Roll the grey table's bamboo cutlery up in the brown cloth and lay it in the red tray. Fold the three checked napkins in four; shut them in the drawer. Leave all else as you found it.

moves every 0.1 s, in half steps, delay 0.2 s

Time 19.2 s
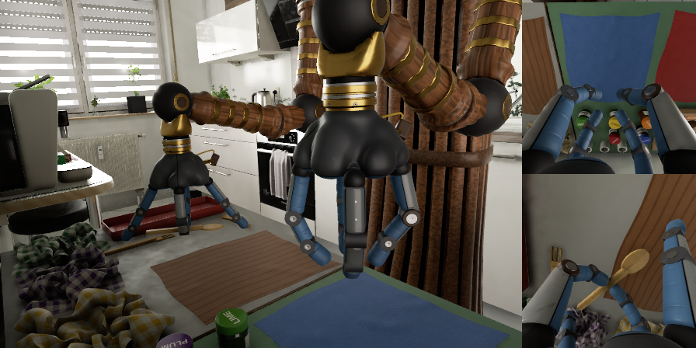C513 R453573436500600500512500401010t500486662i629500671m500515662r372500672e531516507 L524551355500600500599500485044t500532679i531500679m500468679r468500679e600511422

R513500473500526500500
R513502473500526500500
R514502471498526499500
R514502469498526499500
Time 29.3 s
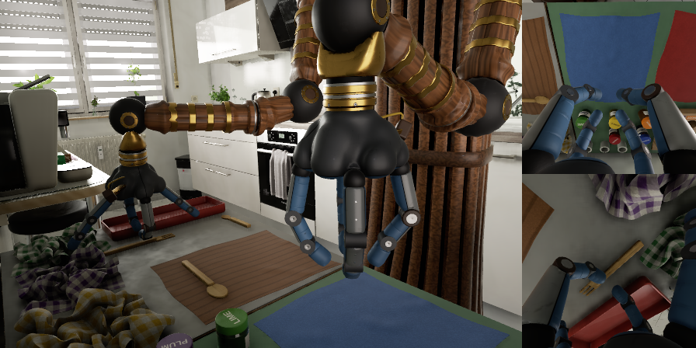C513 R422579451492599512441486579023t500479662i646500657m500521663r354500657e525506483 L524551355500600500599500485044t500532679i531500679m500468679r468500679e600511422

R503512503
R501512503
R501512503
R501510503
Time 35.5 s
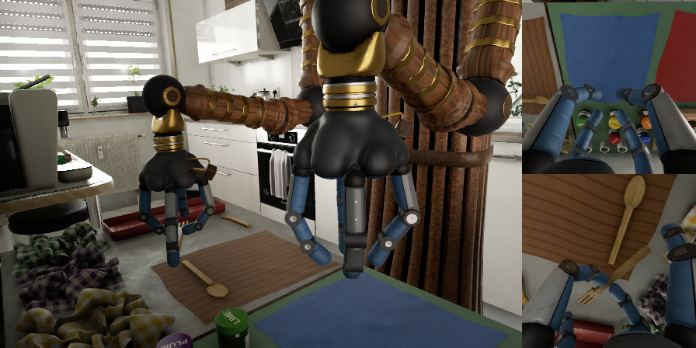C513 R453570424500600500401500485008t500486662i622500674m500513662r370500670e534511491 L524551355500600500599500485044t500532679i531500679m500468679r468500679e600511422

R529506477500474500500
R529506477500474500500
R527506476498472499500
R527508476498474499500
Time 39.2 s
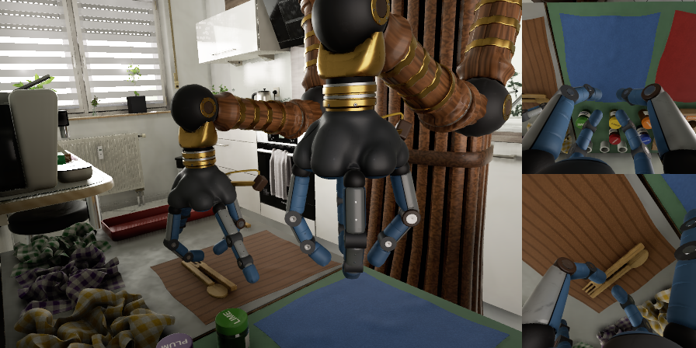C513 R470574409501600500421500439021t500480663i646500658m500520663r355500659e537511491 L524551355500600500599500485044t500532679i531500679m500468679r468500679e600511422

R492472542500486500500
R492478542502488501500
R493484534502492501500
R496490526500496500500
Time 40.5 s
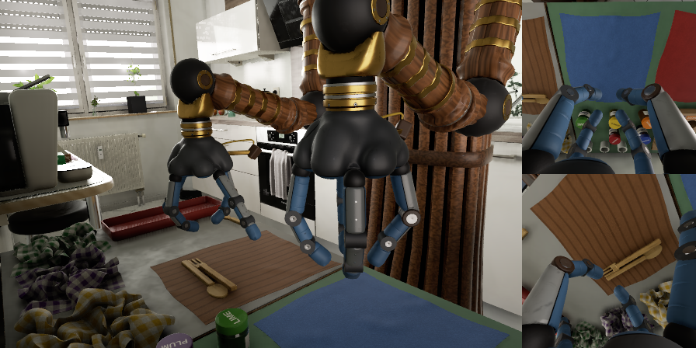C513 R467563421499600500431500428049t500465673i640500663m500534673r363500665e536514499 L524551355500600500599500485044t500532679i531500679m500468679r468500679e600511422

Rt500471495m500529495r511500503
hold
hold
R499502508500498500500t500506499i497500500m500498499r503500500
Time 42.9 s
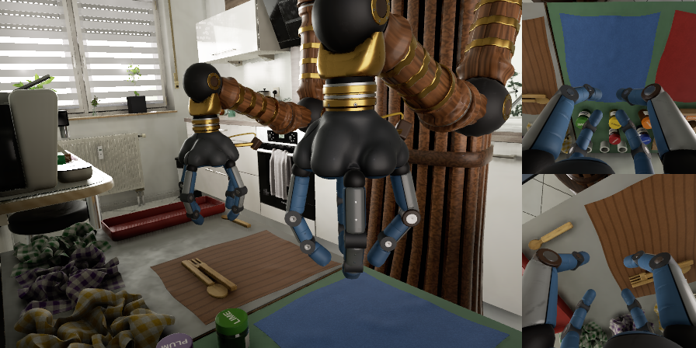C513 R468563444500600500448500414087t500441679i548500679m500548679r450500679e536518522 L524551355500600500599500485044t500532679i531500679m500468679r468500679e600511422

R504502527500494500500t500513500i494500500m500494500r506500500
R504502527500494500500t500512500i496500500m500496500r505500500
R504502527500492500500t500501499i497500499m500497499r503500499
R505502526500492500500t500503498i492500497m500491497r509500497
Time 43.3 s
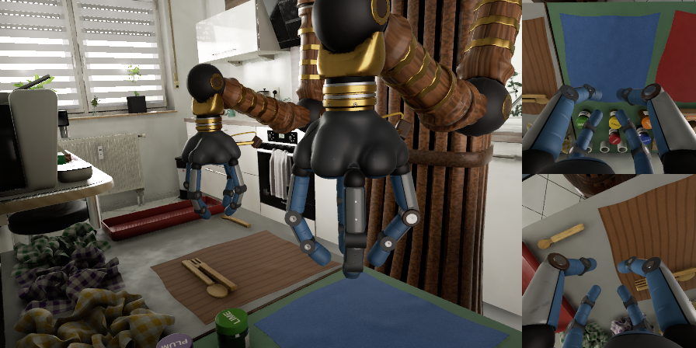C513 R469563450500600500453500412059t500458679i535500679m500537679r464500679e536519528 L524551355500600500599500485044t500532679i531500679m500468679r468500679e600511422

R504502527500494500500t500501500i501500500m500501500r501500500
R504500527499494497500t500504500i498500499m500497499r502500499
R506502528499494497500t500504500i496500499m500496499r503500499
R505502526500494500500t500504499m500495498r505500498
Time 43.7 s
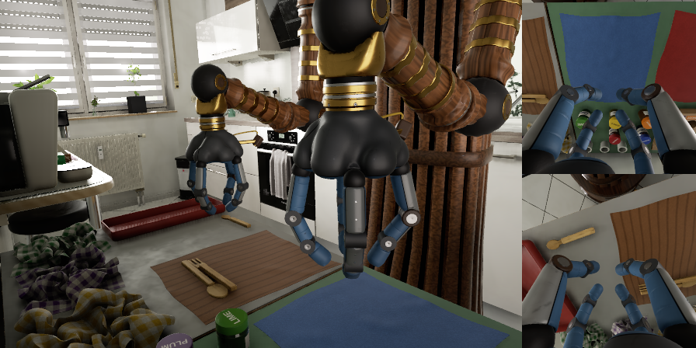C513 R470563456500600500459500409048t500464678i531500677m500531678r469500678e536519536 L524551355500600500599500485044t500532679i531500679m500468679r468500679e600511422

R505502526500492500500t500503499i496500499m500496499
R505502526500492500500t500498501i505500502m500504502r496500502
R505502526500494500500t500501500i501500501m500500501r499500501e494498509
R507502526500494500500t500499501i506500502m500505502r495500502
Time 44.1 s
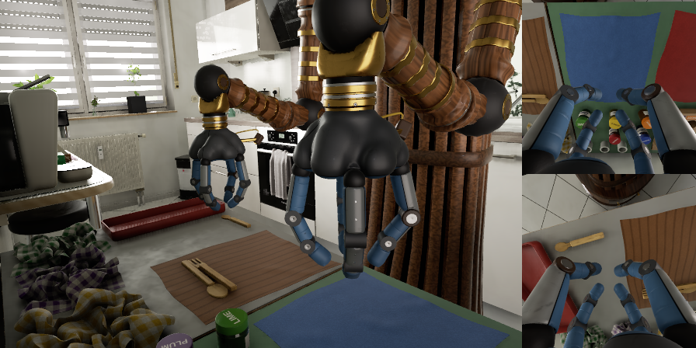C513 R471563461500600500464500407040t500468677i526500676m500527676r473500676e536518540 L524551355500600500599500485044t500532679i531500679m500468679r468500679e600511422

R507502526500492500500t500500501
R504504527500492500500
R508504524500494500500
R508506524500494500500
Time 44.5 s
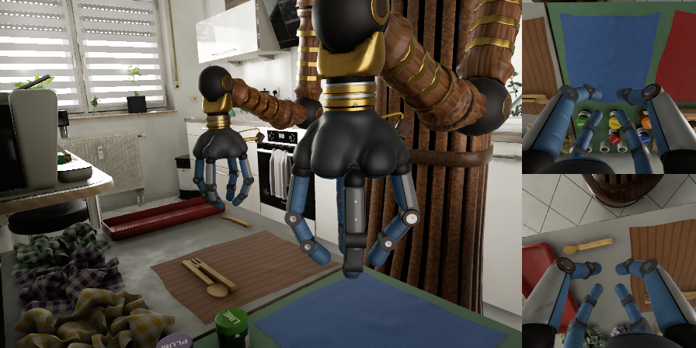C513 R472564466500600500469500405044t500467678i531500678m500531678r469500678e536517548 L524551355500600500599500485044t500532679i531500679m500468679r468500679e600511422

R506510524498492499500
R507512526499492497500
R508512524501494498500
R508514524500494500500
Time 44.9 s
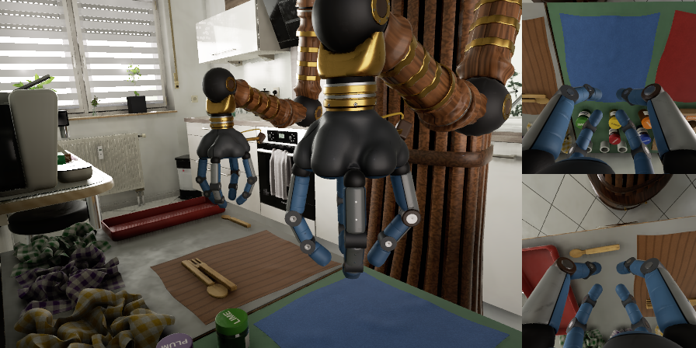C513 R474565471500600500474500403046t500467679i533500678m500532679r468500678e536516554 L524551355500600500599500485044t500532679i531500679m500468679r468500679e600511422

R508514524500492500500
R508516524500492500500
R508516523500494500500
R509514521500494500500
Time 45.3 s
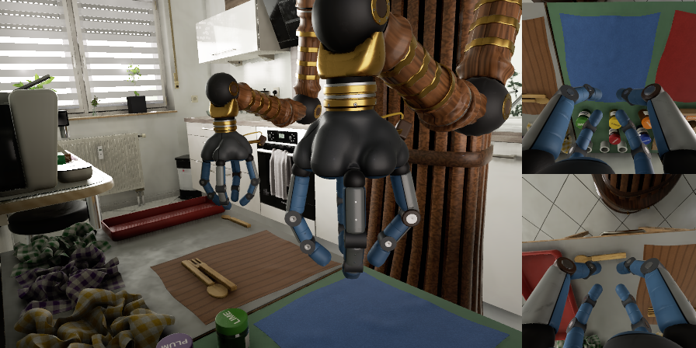C513 R476567476500600500479500402046t500467679i533500678m500532679r468500678e537515561 L524551355500600500599500485044t500532679i531500679m500468679r468500679e600511422

R508512518500494500500
R504510517
R502508512498498499500
hold
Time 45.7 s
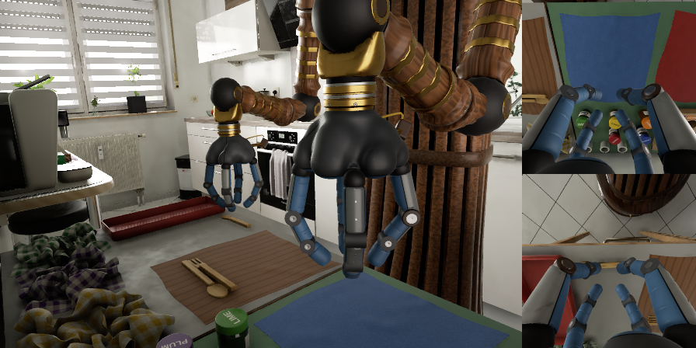C513 R478570480500600501484501401046t500467679i533500678m500532679r468500678e537513566 L524551355500600500599500485044t500532679i531500679m500468679r468500679e600511422

hold
hold
R500506504
R500510504
R501512503
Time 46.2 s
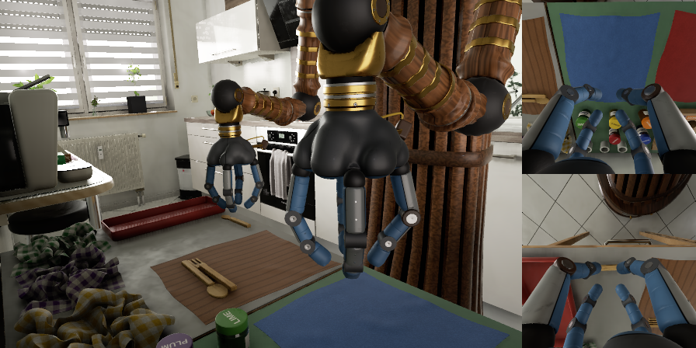C513 R478571481501600500485500401046t500467679i533500678m500532679r468500678e537513568 L524551355500600500599500485044t500532679i531500679m500468679r468500679e600511422

R501516503
R501520503
R501522503499500502500
R501524503
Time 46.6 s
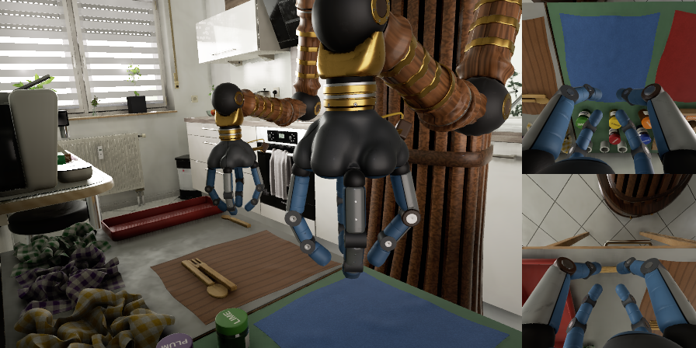C513 R478573481501600500485500401046t500467679i533500678m500532679r468500678e537513568 L524551355500600500599500485044t500532679i531500679m500468679r468500679e600511422

R500524504
R500520504
R501518503e491506486
R501514503
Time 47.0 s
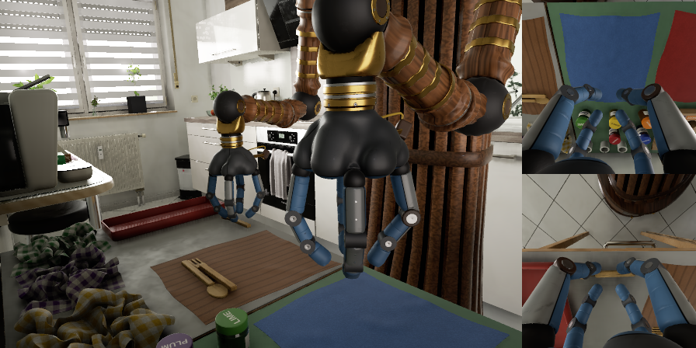C513 R478578481500600500485500401046t500467679i533500678m500532679r468500678e538512569 L524551355500600500599500485044t500532679i531500679m500468679r468500679e600511422

R501510503
hold
hold
Rt500503500i498500500m500498500r502500500
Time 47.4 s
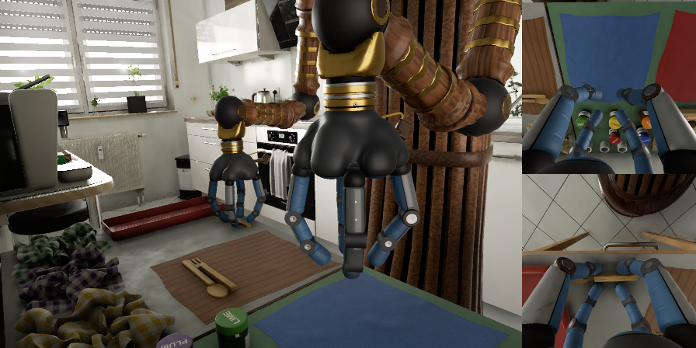C513 R478581481500600500485500401046t500467679i533500678m500532679r468500678e537512570 L524551355500600500599500485044t500532679i531500679m500468679r468500679e600511422

Rt500508500i492500500m500492500r507500500
Rt500512500i489500500m500489500r511500500
Rt500508500i492500500m500492500r508500500
Rt500504498i495500498m500495498r505500498
Rt500506497i490500496m500490496r510500496
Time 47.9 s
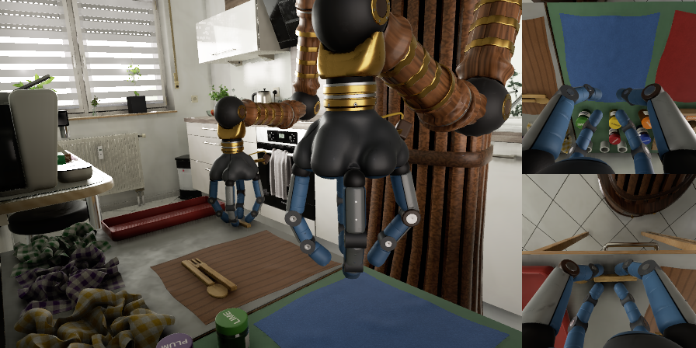C513 R478581481500600500485500401028t500477679i525500679m500525679r475500679e537512570 L524551355500600500599500485044t500532679i531500679m500468679r468500679e600511422

Rt500506497m500491496
Ri494500497m500493497r507500497
Rt500502499i498502499m501498499r502498499
Rm502499500
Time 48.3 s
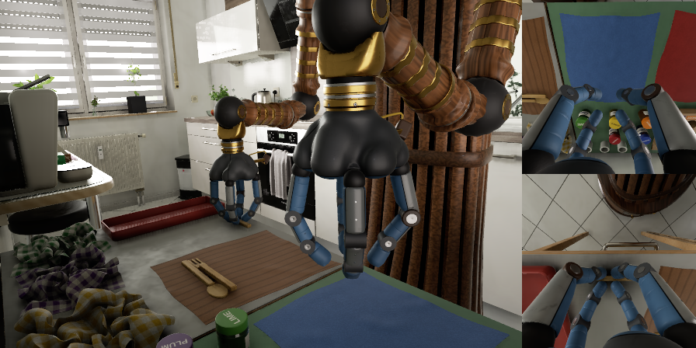C513 R478581481500600500485500401017t500481677i518499677m499518677r482501677e537512570 L524551355500600500599500485044t500532679i531500679m500468679r468500679e600511422

hold
Rr501497500
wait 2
R499498504i498501499m501498499r502499499
R499490504
R501484503t500501500i497501499
R501482503i497501498m501497498r503500498
R499484502t500502499
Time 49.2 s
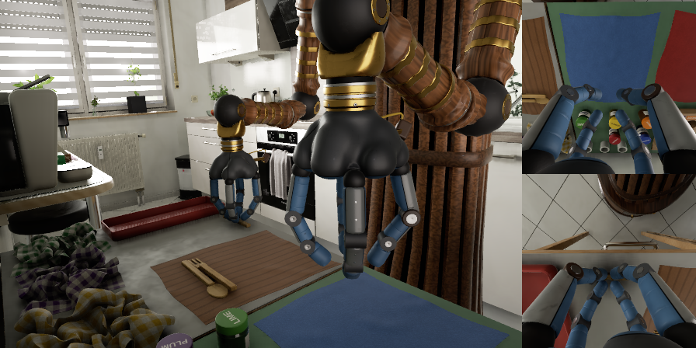C513 R478580481500600500485500401015t500483676i518499676m499517676r483500676e537512570 L524551355500600500599500485044t500532679i531500679m500468679r468500679e600511422

R499484502
R500484504r502499499
R500486504
Rt500501500
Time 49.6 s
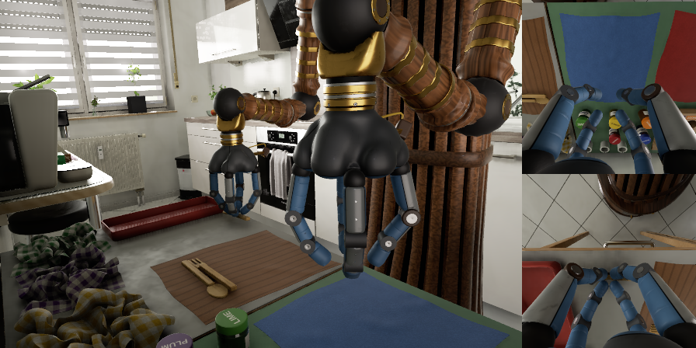C513 R478575481500600500485500401014t500483676i517498676m499516676r484501675e537512569 L524551355500600500599500485044t500532679i531500679m500468679r468500679e600511422

R499498502
hold
Ri497502499
hold
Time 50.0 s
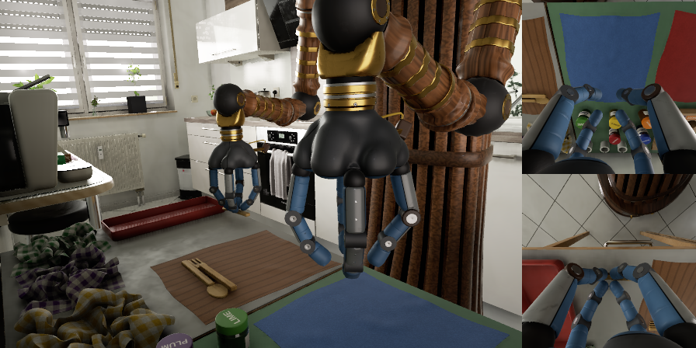C513 R478573481500600500485500401014t500483677i517498676m499516676r484501675e537512569 L524551355500600500599500485044t500532679i531500679m500468679r468500679e600511422

R500502496
R498502488
R497502480
R497500471
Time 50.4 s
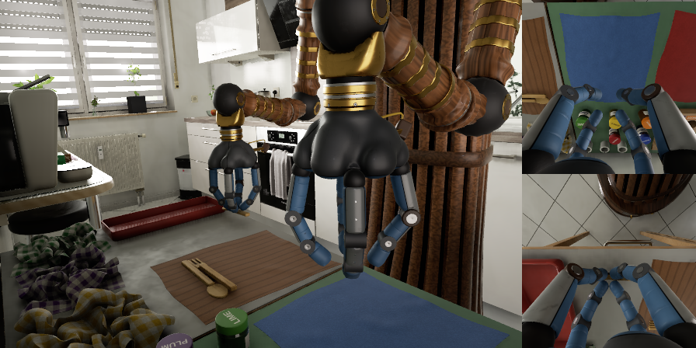C513 R478573480500600500485500401014t500483677i517498676m499516676r484501675e537513568 L524551355500600500599500485044t500532679i531500679m500468679r468500679e600511422

R496500462
R493500458
R494500457
R495500457
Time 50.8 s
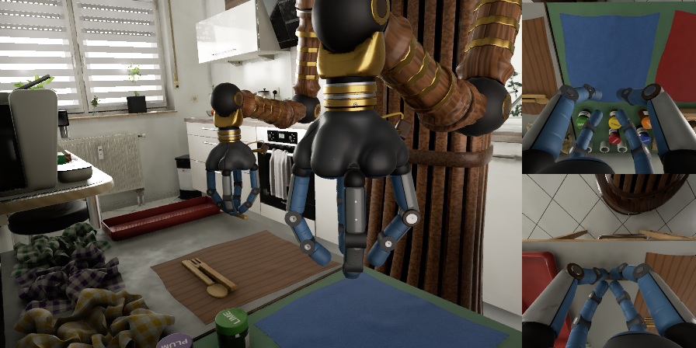C513 R477573473500600500485500401014t500483677i517498676m499516676r484501675e536515561 L524551355500600500599500485044t500532679i531500679m500468679r468500679e600511422

R495500457
R494500457
R494500457
R495500459
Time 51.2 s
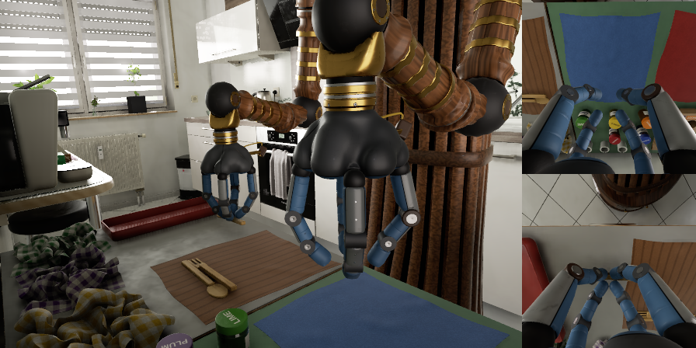C513 R476573462500600500485500401014t500483677i517498676m499516676r484501675e536518547 L524551355500600500599500485044t500532679i531500679m500468679r468500679e600511422

R495500457
R495500457
R495500457
R495500457
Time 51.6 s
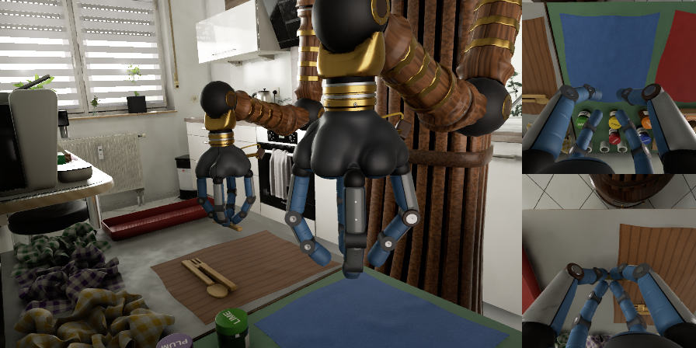C513 R475573453500600500485500401014t500483677i517498676m499516676r484501675e536519538 L524551355500600500599500485044t500532679i531500679m500468679r468500679e600511422

R495502457
R494500455
R495500453
R497500454
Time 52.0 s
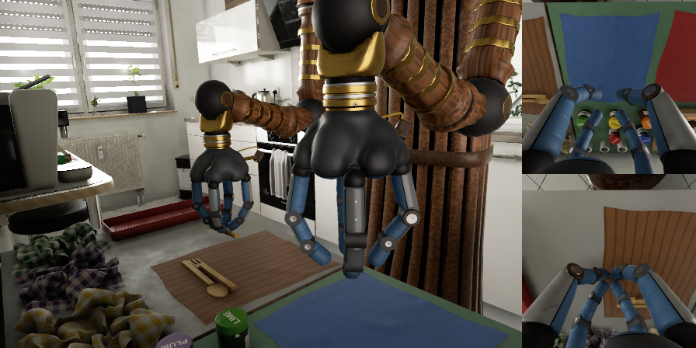C513 R474573442500600500485500401014t500483677i517498676m499516676r484501675e536519527 L524551355500600500599500485044t500532679i531500679m500468679r468500679e600511422

R497500454
R496500451
R495502453
R497502454e506482420
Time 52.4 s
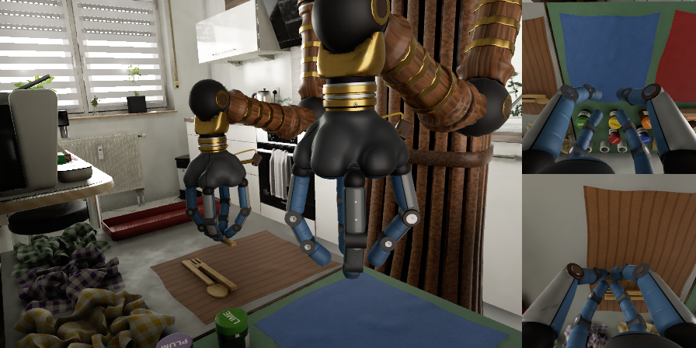C513 R473572431500600500485500401014t500483677i517498676m499516676r484501675e537518514 L524551355500600500599500485044t500532679i531500679m500468679r468500679e600511422

R497500454e505480422
R499500454
R495500459
R496500460
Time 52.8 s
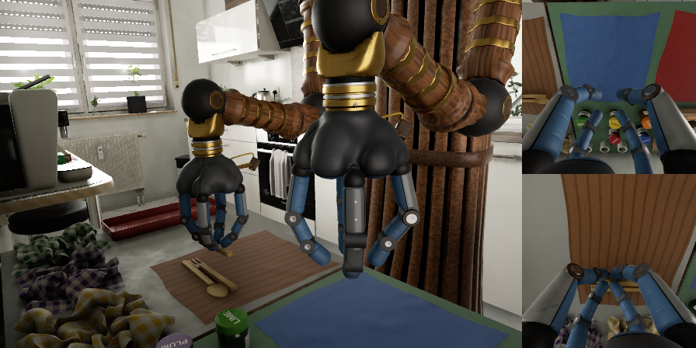C513 R472573418500600500485500401014t500483677i517498676m499516676r484501675e538514499 L524551355500600500599500485044t500532679i531500679m500468679r468500679e600511422

R496500462500500500500
R494500467
R495504474
R497510481
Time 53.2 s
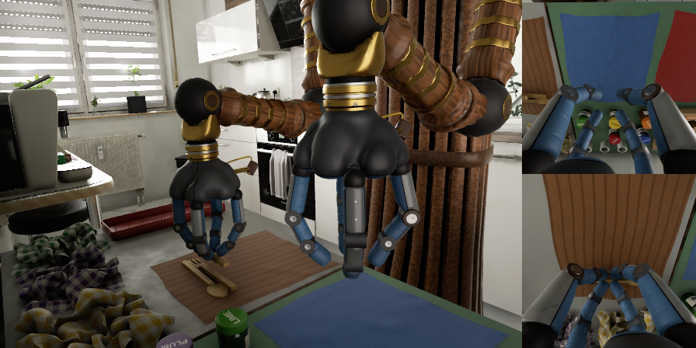C513 R471573410500600501485501401014t500483677i517498676m499516676r484501675e537512492 L524551355500600500599500485044t500532679i531500679m500468679r468500679e600511422

R497514490
R500516496
R500510500
R501504503
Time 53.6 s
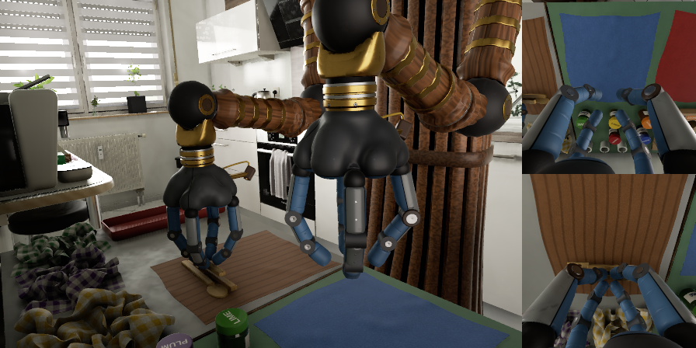C513 R469575405500600501485501401014t500483677i517498676m499516676r484501675e536509487 L524551355500600500599500485044t500532679i531500679m500468679r468500679e600511422

hold
hold
R501504503
R501506503t500501499
Rt500498500i501502500m501501500r498499501
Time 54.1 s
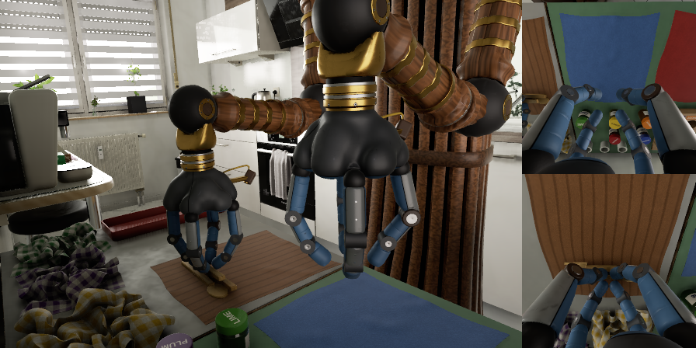C513 R469576404500600500485500401014t500483677i517498676m499516676r484501675e536509487 L524551355500600500599500485044t500532679i531500679m500468679r468500679e600511422

Rt500492501i507502501m501508502r491499502
Rt500488502i512502502m501513503r487499503
Rt500490502i511500503r489500503
Ri507500502
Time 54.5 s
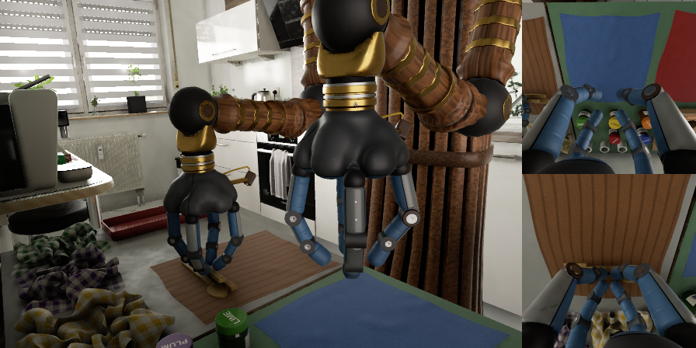C513 R470577404500600500485500401019t500480677i519500676m499518676r482500676e536509487 L524551355500600500599500485044t500532679i531500679m500468679r468500679e600511422

hold
hold
R499496504r499500500 L493500506t500498500i498500500m500502500r502500500
R498488506 L484500509t500497499i495500498m500505498r505500498
R497482507 L473500513t500498500i499500500m500502500r502500500
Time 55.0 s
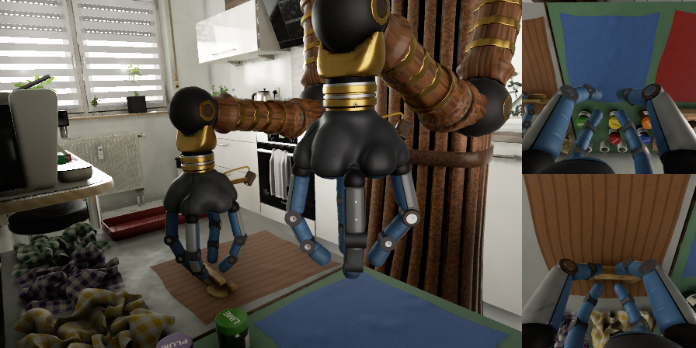C513 R470576404500600500485500401040t500470679i530500679m499529679r471500679e536510487 L524551355500600500599500485044t500532679i531500679m500468679r468500679e600511422

R496478509 L466502516t500497499i495500498m500505498r505500498
R494476510 L460502519t500500501i501500501m500499501r499500501
R491480512 L458502520
R488490515 L455504521
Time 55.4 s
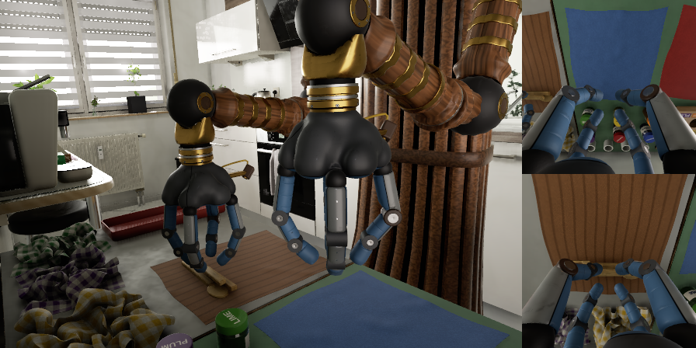C513 R469573405500600500485500401040t500470679i530500679m499529679r470500679e536510487 L519551357500600500599500485038t500529678i528500678m500472678r472500678e597510421

R487496516 L455506521
R484498518 L458506520i501500500
R481498521 L460506521
R479498522 L460506521
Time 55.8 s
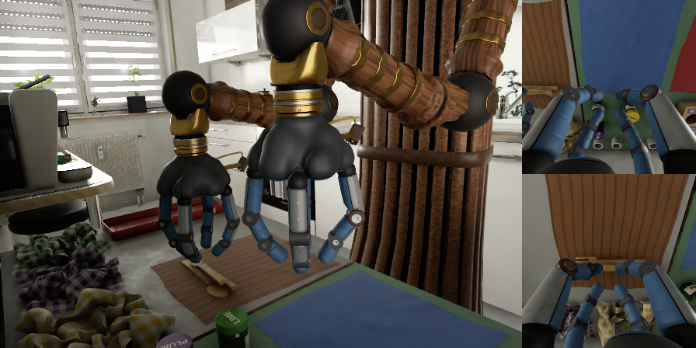C513 R466570407500600500485500401040t500470679i530500679m499529679r470500679e535510488 L509552361500600500599500485039t500530679i529500679m500471679r471500679e592508420

R476498523 L462508519
R474498522 L464510520
R471500523 L464508520
R471500523 L464508520
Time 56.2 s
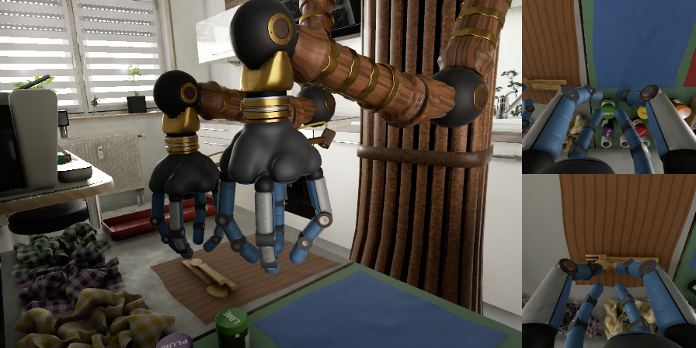C513 R461569411500600500485500401040t500470679i530500679m499529679r470500679e533510489 L500554364500600500599500485039t500530679i530500679m500471679r471500679e587506420

R473500526 L467512519
R473500526e489488479 L467516519
R471500523 L467518519
R473500519 L470524521
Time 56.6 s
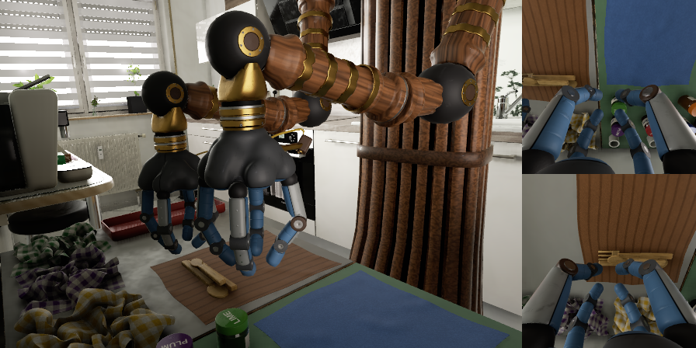C513 R455569416500600500485500401040t500470679i530500679m499529679r470500679e531510489 L492556368500600500599500485039t500530679i530500679m500471679r471500679e582504419

R474502522 L470528521
R477504521 L471530519
R477506519 L472534517
R478510517 L476534516
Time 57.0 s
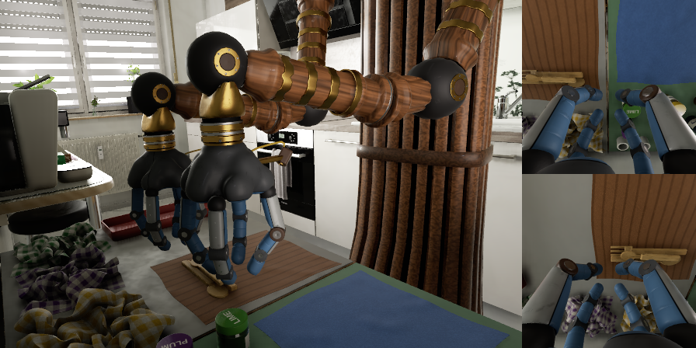C513 R448569421500600500485500401040t500470679i530500679m499529679r470500679e529509488 L483563372500600500599500485039t500530679i530500679m500471679r471500679e577501420

R481510514 L481528516
R486508509499500502500 L487520512
R491506507 L490514509
R496504505 L497508507
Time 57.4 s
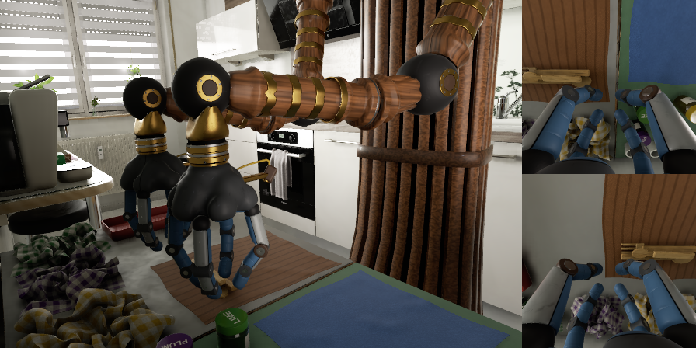C513 R444570424500600500485500401040t500470679i530500679m499529679r470500679e527509488 L479569375500600501599500485039t500530679i530500679m500471679r471500679e574499420

L500502504
hold
hold
R500504504 L499504502
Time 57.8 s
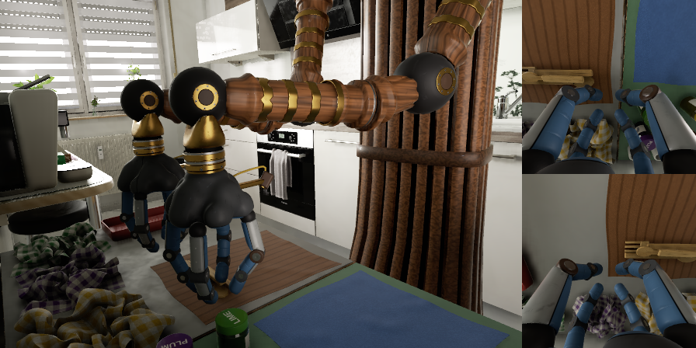C513 R442571424500600500485500401040t500470679i530500679m499529679r470500679e527509488 L477571376500600500599500485039t500530679i530500679m500471679r471500679e574499420

R500508504 L499506502
R501512503 L501510503
R502514501 L500514504
R502518501 L500518504
R501520503 L500518504
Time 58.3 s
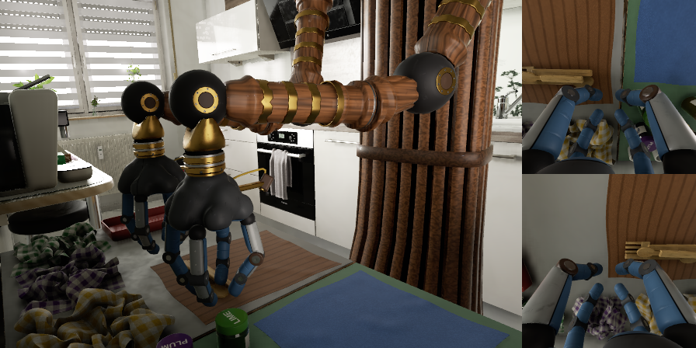C513 R442572424500600500485500401040t500470679i530500679m499529679r470500679e527509488 L477572376500600500599500485039t500530679i530500679m500471679r471500679e573499420

R501522503 L501520503
R501520503 L500520504
R499518502 L499516504
R501516503 L499514504
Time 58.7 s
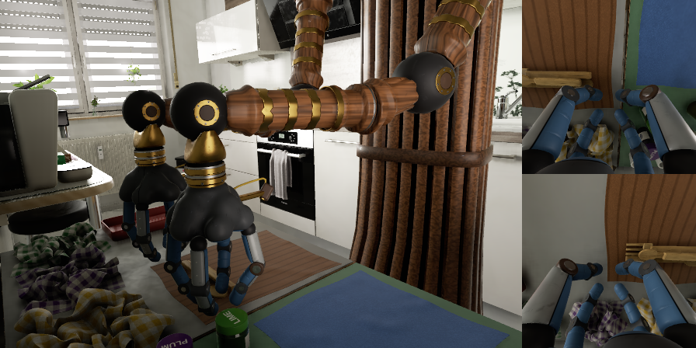C513 R442577424500600500485500401040t500470679i530500679m499529679r470500679e527509489 L477577376500600501599500485039t500530679i530500679m500471679r471500679e573499420

R501512503 L501512503498498499500
R501508503 L501508503
hold
R501502503
